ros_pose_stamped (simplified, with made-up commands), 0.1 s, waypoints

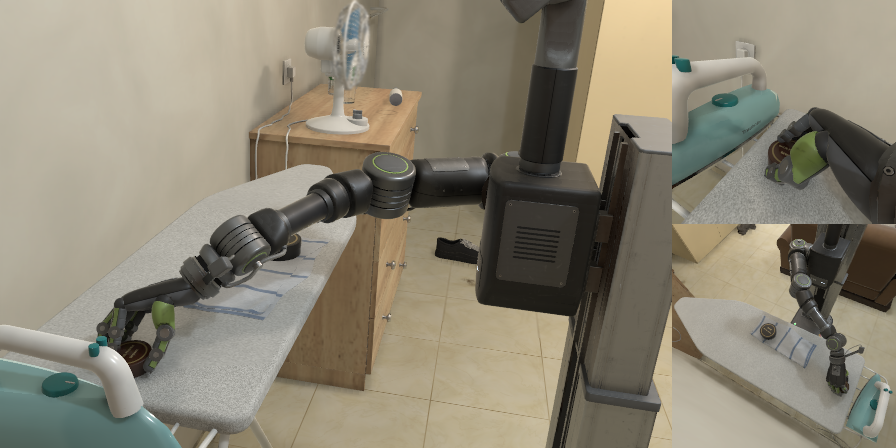R 578 336 905, 7 55 -83, 99 7 13, 44, tips 17 18 113, 24 71 114, 6 86 115, -12 83 111, -28 79 98. Camera 151 1045 1418, 19 -91 -37, -98 -22 4
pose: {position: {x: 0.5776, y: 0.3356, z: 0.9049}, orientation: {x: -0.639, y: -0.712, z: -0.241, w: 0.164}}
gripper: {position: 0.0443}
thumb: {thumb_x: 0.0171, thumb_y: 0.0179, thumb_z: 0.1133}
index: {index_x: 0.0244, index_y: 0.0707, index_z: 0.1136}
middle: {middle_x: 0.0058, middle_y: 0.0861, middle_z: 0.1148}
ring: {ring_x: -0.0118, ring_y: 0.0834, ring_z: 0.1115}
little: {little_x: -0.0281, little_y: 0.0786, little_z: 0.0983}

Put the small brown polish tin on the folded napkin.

pose: {position: {x: 0.5786, y: 0.3309, z: 0.9149}, orientation: {x: -0.639, y: -0.712, z: -0.240, w: 0.165}}
gripper: {position: 0.0293}
thumb: {thumb_x: 0.0181, thumb_y: 0.0439, thumb_z: 0.1063}
index: {index_x: 0.0244, index_y: 0.0727, index_z: 0.1137}
middle: {middle_x: 0.0068, middle_y: 0.0701, middle_z: 0.1128}
ring: {ring_x: -0.0108, ring_y: 0.0804, ring_z: 0.1115}
little: {little_x: -0.0281, little_y: 0.0753, little_z: 0.0984}
